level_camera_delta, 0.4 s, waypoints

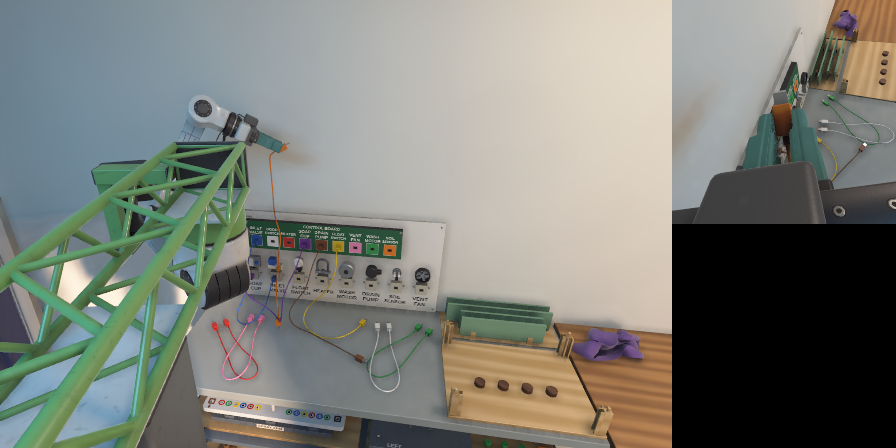R -172 291 1182, 85 48 22, 25 0 -97, 15. Base. Camera 930, 0 42 91, 100 0 0

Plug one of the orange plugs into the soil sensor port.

R501456500497497504485 B500500500
